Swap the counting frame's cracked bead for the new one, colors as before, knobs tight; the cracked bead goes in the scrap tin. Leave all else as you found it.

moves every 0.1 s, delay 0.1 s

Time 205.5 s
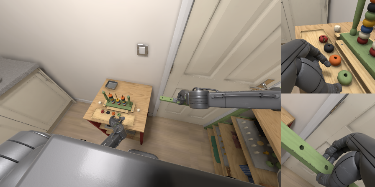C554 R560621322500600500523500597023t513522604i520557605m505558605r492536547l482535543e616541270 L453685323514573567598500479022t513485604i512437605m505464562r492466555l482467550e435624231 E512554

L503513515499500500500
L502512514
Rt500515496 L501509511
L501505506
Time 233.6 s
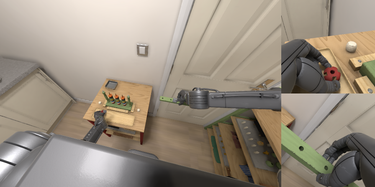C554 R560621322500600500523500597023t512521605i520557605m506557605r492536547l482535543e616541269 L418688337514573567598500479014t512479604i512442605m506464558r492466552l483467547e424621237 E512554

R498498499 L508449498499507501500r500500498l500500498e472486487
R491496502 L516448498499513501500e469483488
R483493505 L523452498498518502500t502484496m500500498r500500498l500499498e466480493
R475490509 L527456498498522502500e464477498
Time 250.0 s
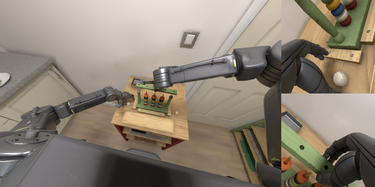C554 R525606336500600500522500598023t513522604i520557605m506558605r492536547l482535543e586531292 L478654341500600500421500439081t512510603i520410604m505411605r492466555l482467550e401594284 E512554

hold
hold
Rl501499501
hold
Rl501499501
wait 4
R500507499500499498500
R499514500500499497500
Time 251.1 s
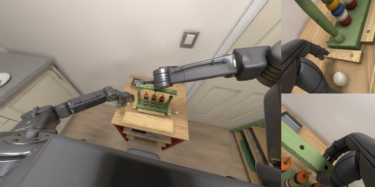C554 R525607336500600500522500598023t513522604i520557605m506558605r492536547l483533545e586532292 L478654341500600500421500439081t512510603i520411604m505411605r492466555l482467550e401594284 E512554

R499517500500499497500 L500499499
R500515499
R500511499
R501508499
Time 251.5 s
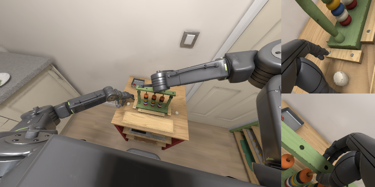C554 R524613336503600500521499598023t513522604i520557605m506558605r492536547l483533545e584535293 L478654341500600500421500439081t512510603i520411604m505411605r492466555l482467550e401593284 E512554

R501506499
R501505499
hold
R501502498
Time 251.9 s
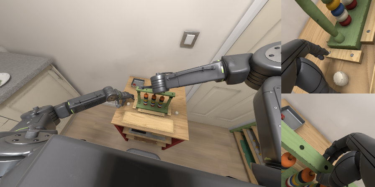C554 R524615337503600500521499598023t513522604i520557605m506558605r492536547l483533545e583537294 L478654341500600500421500439081t512510603i520411604m505411605r492466555l482467550e400593284 E512554

hold
hold
hold
R500502499
R500504499e495501502
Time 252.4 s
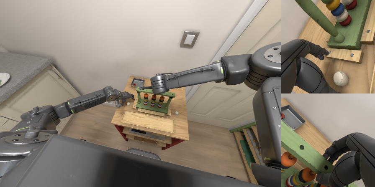C554 R524615336503600500521499598023t513522604i520557605m506558605r492536547l483533545e583537294 L478654341500600500421500439081t512510603i520411604m505411605r492466555l482467550e400593284 E512554

R500506499
R501506499
R501507498
R501506499
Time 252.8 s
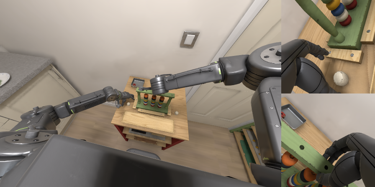C554 R524618337503600500521499598023t513522604i520557605m506558605r492536547l483533545e583538295 L478654341500600500421500439081t512510603i520411604m505411605r492466555l482467550e401593284 E512554

R501504499
hold
hold
hold
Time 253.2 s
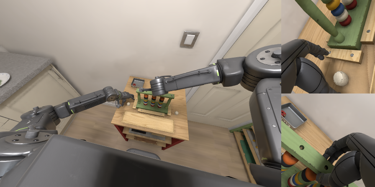C554 R524619337503600500521499598023t513522604i520557605m506558605r492536547l483533545e583539295 L478654341500600500421500439081t512510603i520411604m505411605r492466555l482467550e401593284 E512554

Rt500508498i499496499m500497499l500499500 Lt500495501i500505501m500505500
Rt501500500i500499500m500499500l500500501 Lt500490501i500511501m500511500
Rt500499500i500501500m500501500l500501500 Lt500485501i500512501m500512500
Rt500499500i500502500m500502500l500501500 Lt500488500i500512500m500512500
Rt500499500i500503500m500503500 Lt500489500i500511500m500512500
